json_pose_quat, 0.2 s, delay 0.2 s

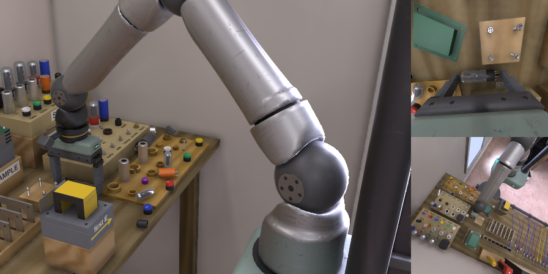R 573 -116 24, 0 0 -100, 100 0 0, 98. Camera -54 745 660, 31 -84 -44, -93 -36 3
{"arm": {"position": [0.573, -0.116, 0.024], "rotation": [0.001, 0.706, 0.708, -0.001], "gripper": 0.098}}

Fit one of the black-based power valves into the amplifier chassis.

{"arm": {"position": [0.573, -0.116, 0.029]}}
